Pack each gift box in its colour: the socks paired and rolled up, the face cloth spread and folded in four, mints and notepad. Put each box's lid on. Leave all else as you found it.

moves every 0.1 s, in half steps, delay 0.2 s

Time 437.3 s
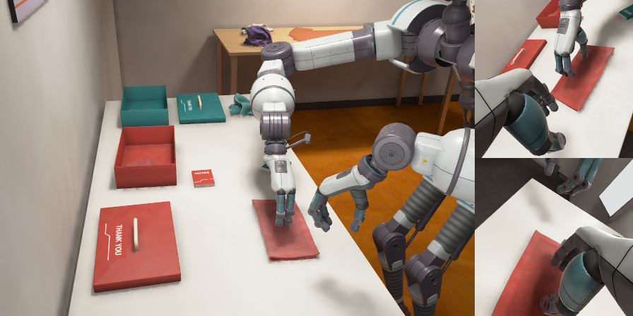C528 R537680512500600498505498400061t521517653i530599654m506599655e541608650 L568656466513599495591486462044t521475653i530410655m506410654e689600414

hold
hold
R502510500
R504520500
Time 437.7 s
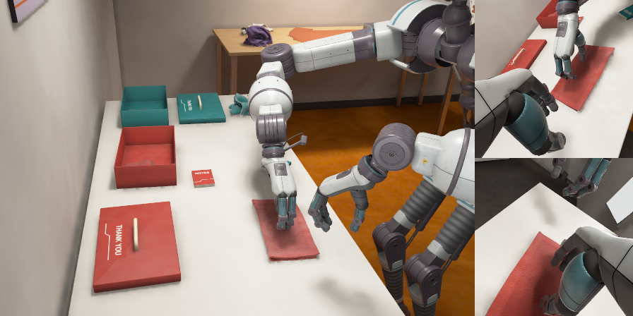C528 R537681511500600497512497401062t521517653i530599654m506599655e541608648 L568656466513599495591486462044t521474653i530410655m506410654e689600414

R506524499
R506522499
R504516500
R500510500
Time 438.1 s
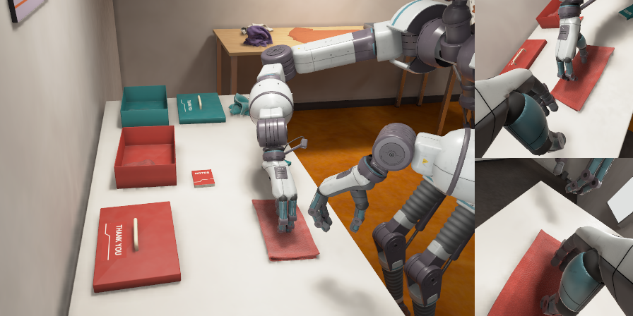C528 R538685511500600497512497401062t521517653i530599654m506599655e542611648 L568656466513599495591486462044t521474653i530410655m506410654e689600414

R500508500
R500510500
Rm500501500
Rt501500501
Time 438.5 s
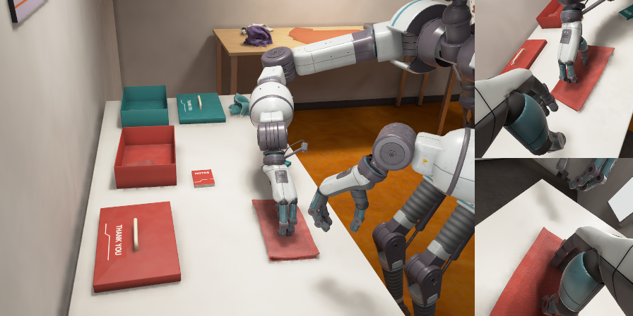C528 R539687511500600497512497401061t521517653i530599654m506599655e542612648 L568656466513599495591486462044t521474653i530410655m506410654e689600414

hold
Rt501499501
Rt500501500i500499500m500499500
Rt500504500i500497500
Rt501509499i500494500m500497500
Rt501514498i500492499m500496499
Rt501515498i500491499m500494499
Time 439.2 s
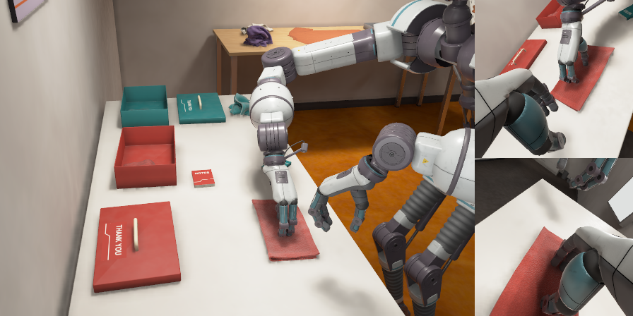C528 R538687510500600497512497401061t521517653i530598654m506598654e542612647 L568656466513599495591486462044t521474653i530410655m506410654e689600414

Rt501512498i500492499m500494499
Rt500506500m500495500
Rt500501500i500497500
Rm500498501
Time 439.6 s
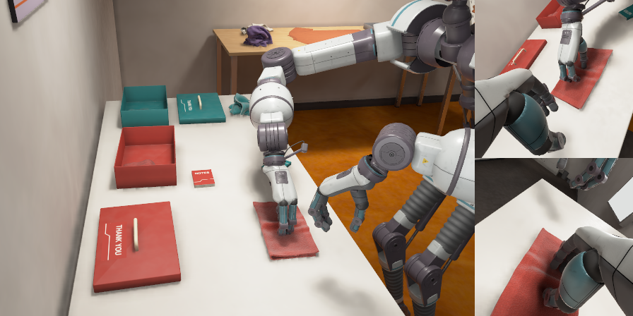C528 R538687510500600497512497401039t522532652i530589654m506593653e542612648 L568656466513599495591486462044t521474653i530410655m506410654e689600414

Rt499497501i500501501
Rt499494502i500502501m500500501
Rt499494502m500499501
R500506502t499497501i500500501m500499500 L500500500
Rt500501500i500499500
Rt500507499i500496499m500498499
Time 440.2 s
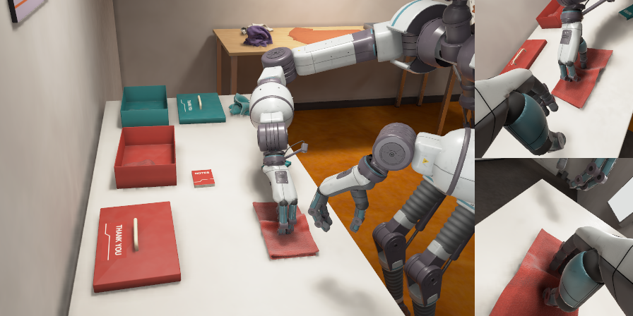C528 R538687510500600497512497401039t521530653i530588655m506589655e542612648 L568656466513599495591486462044t521474653i530410655m506410654e689600414

Rt501510498i500494498m500497499
Rt501510498i500494499m500497499
Rt501513497i500492499m500495499
Ri500493499
Rm500496500
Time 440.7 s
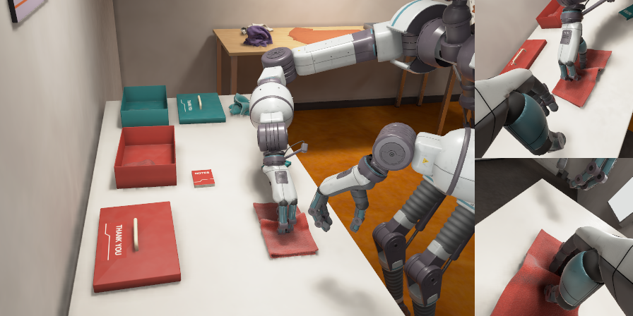C528 R538687511500600497512497401025t522539651i530582653m506586653e542612648 L568656466513599495591486462044t521474653i530410655m506410654e689600414

Rt500501500i500498500
Rt500496502i500501501m500499501
Rt499495502i500502501m500500501
Rt499495502
Rt500496501
Rt500498501i500500501m500499500
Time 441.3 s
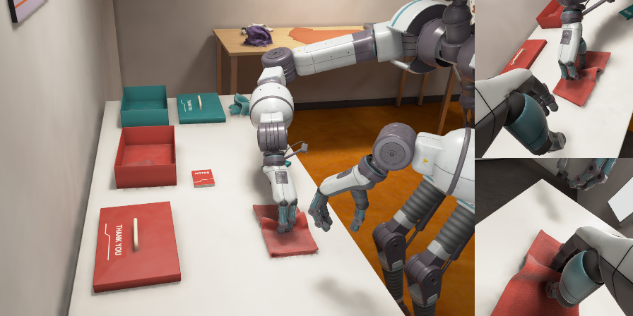C528 R538687510500600497512497401019t522542652i530579654m506583654e542612648 L568656466513599495591486462044t521474653i530410655m506410654e689600414

Rt500503500i500497500m500497500
Rt501509498i500493498m500495499
Rt501510497i500493498m500495499
Rt501510497i500493498m500495499
Rt501510497i500493498m500496499
Ri500493498
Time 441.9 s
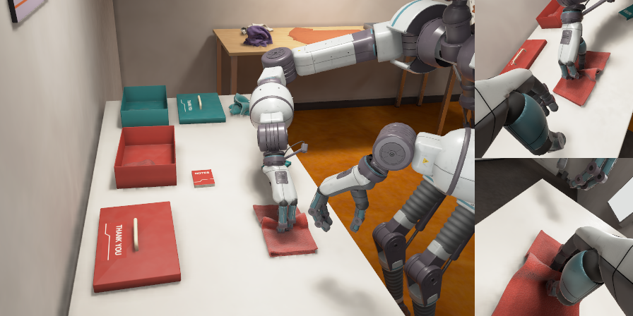C528 R538687510500600497512497401010t522547651i530575653m506578653e542612648 L568656466513599495591486462044t521474653i530410655m506410654e689600414

Rt501510497i500493498m500496499
Rt501510497i500492498
Rt501511497
hold
Ri500491497m500496499
Rt501512496
hold
Rm500496499
hold
hold
Rm500496499
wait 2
R500498500e496492500
R500492500e496488500
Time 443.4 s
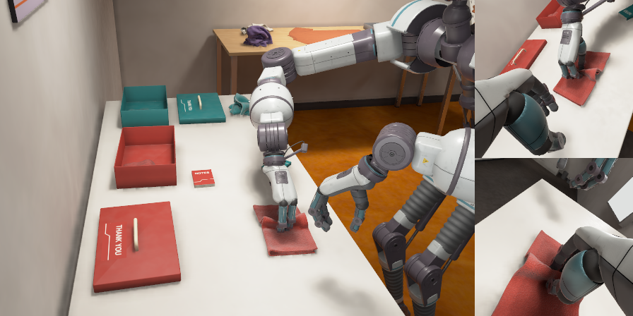C528 R538687510500600497512497401007t522548651i530574653m506576654e542612648 L568656466513599495591486462044t521474653i530410655m506410654e689600414

R500488500
R500484500
R502480500t501512496i499490497m500496499
R500474500502500500500
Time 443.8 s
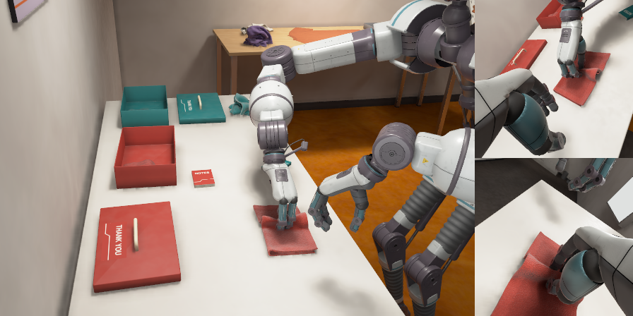C528 R538685510500600497512497401006t522548651i530574653m506575653e542610648 L568656466513599495591486462044t521474653i530410655m506410654e689600414

R500472500
R500474500504500500500
R500474500t501513495
R500474498502500500500
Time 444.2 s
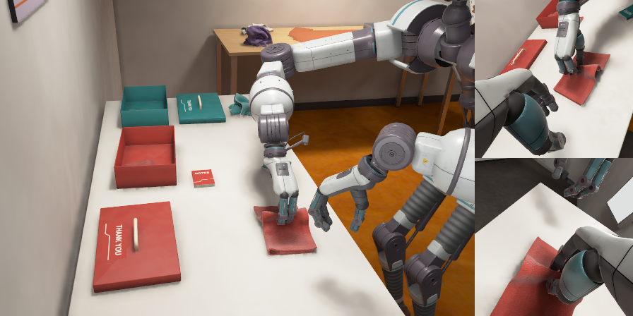C528 R539680511500600498512498401006t522547651i529573653m506574654e541608648 L568656466513599495591486462044t521474653i530410655m506410654e689600414

R500486500
hold
R500500500
hold
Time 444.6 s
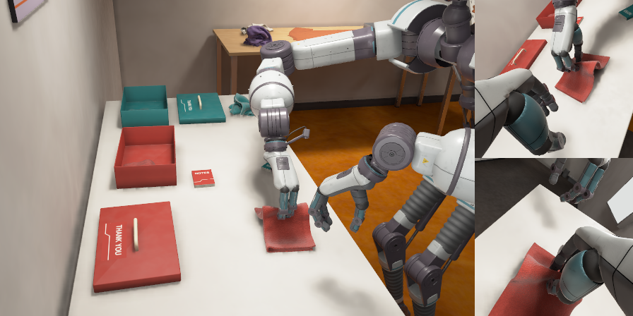C528 R539676511500600500512500401006t522547651i529573653m506574654e540606647 L568656466513599495591486462044t521474653i530410655m506410654e689600414

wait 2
R496484502500502500500
R494468505500504500500e495476507
R493460507500506500500
R495462507502506500500
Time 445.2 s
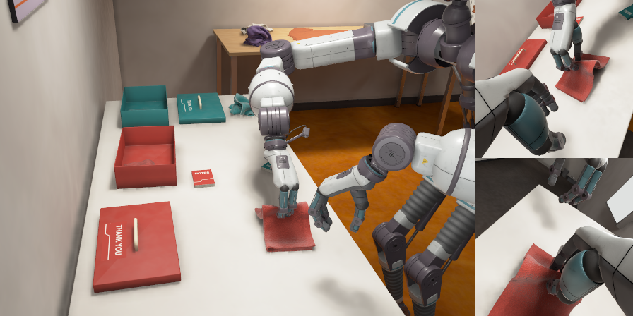C528 R538674511500600500511500401006t522547651i529573653m506574654e540605648 L568656466513599495591486462044t521474653i530410655m506410654e689600414

R495462507502506500500
R493462507500506500500
R491464509500508500500
R489462511500510500500
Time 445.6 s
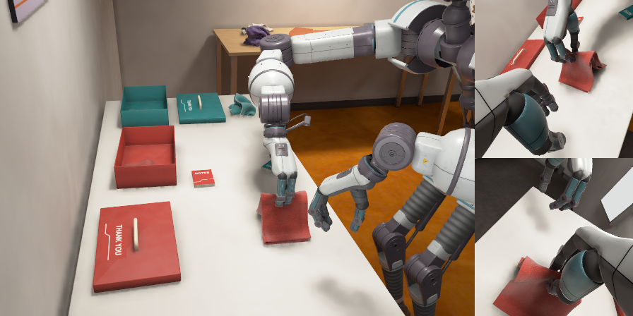C528 R537665512500600500506500400006t522547651i529573653m506574654e539600650 L568656466513599495591486462044t521474653i530410655m506410654e689600414

R489462513500512500500
R489462515500512500500e500472518
R489464515500512500500
R489462513500512500500
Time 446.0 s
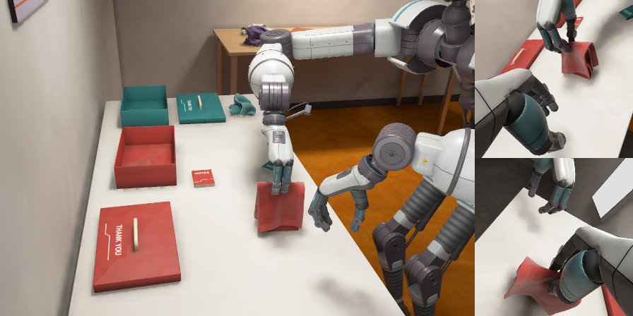C528 R535657515500600500498500400006t521547651i529573653m506574654e539596653 L568656466513599495591486462044t521474653i530410655m506410654e689600414

R489464515502512500500
R489464513502510500500
R493478507500506500500
R498494502
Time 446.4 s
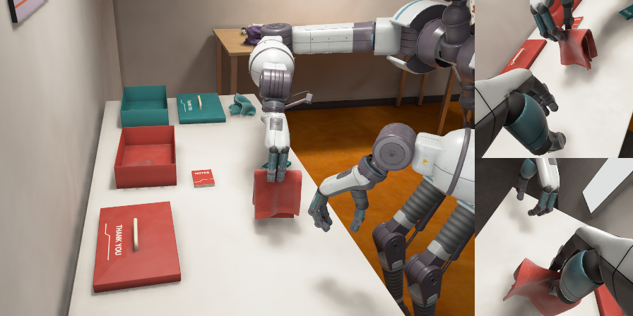C528 R532648518500600500489500401006t521547651i529573653m506574654e539590657 L568656466513599495591486462044t521474653i530410655m506410654e689600414

hold
hold
hold
hold
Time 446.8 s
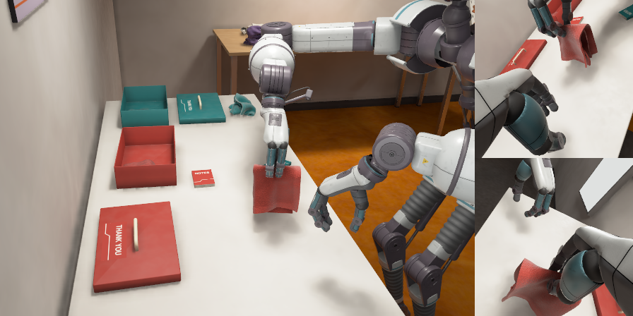C528 R532647519500600500488500401006t521547651i529573653m506574654e540590658 L568656466513599495591486462044t521474653i530410655m506410654e689600414

hold
hold
hold
hold
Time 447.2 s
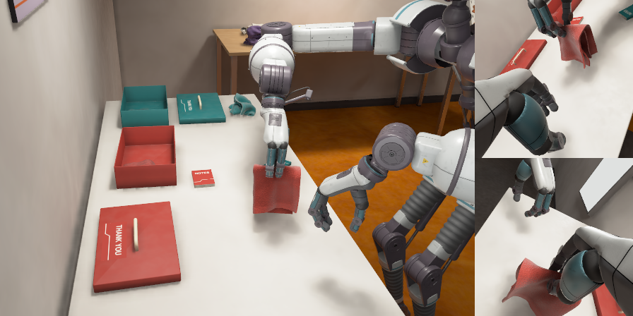C528 R532647519500600500488500401006t521547651i529573653m506574654e540590658 L568656466513599495591486462044t521474653i530410655m506410654e689600414

hold
hold
hold
hold
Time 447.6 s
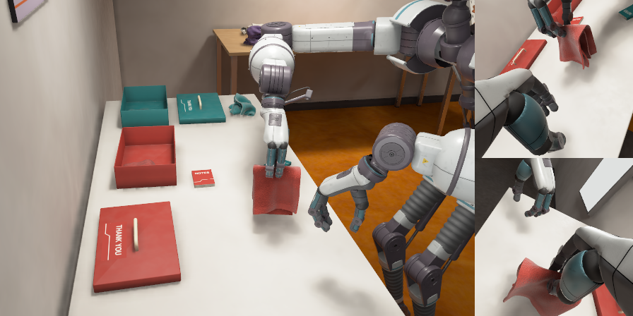C528 R532647519500600500488500401006t521547651i529573653m506574654e540590658 L568656466513599495591486462044t521474653i530410655m506410654e689600414

hold
hold
hold
hold
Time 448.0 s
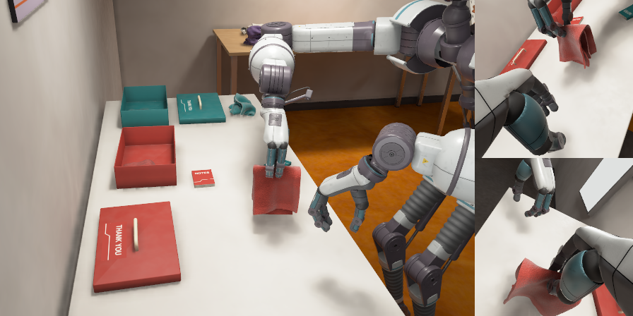C528 R532647519500600500488500401006t521547651i529573653m506574654e540590658 L568656466513599495591486462044t521474653i530410655m506410654e689600414

hold
hold
hold
hold
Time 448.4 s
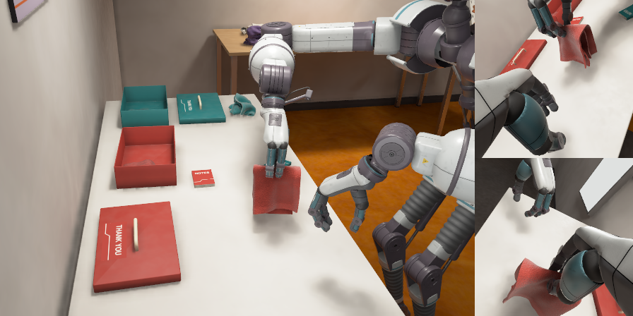C528 R532647519500600500488500401006t521547651i529573653m506574654e540590658 L568656466513599495591486462044t521474653i530410655m506410654e689600414

hold
hold
hold
hold
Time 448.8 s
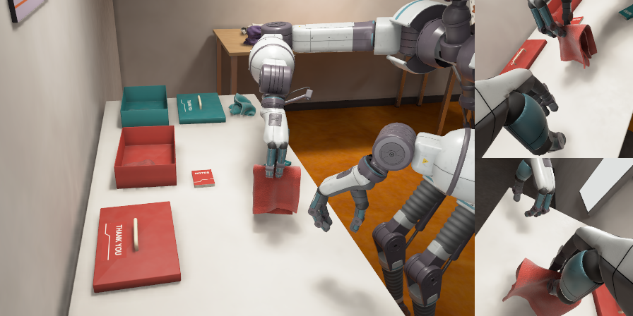C528 R532647519500600500488500401006t521547651i529573653m506574654e540590658 L568656466513599495591486462044t521474653i530410655m506410654e689600414

hold
hold
hold
hold
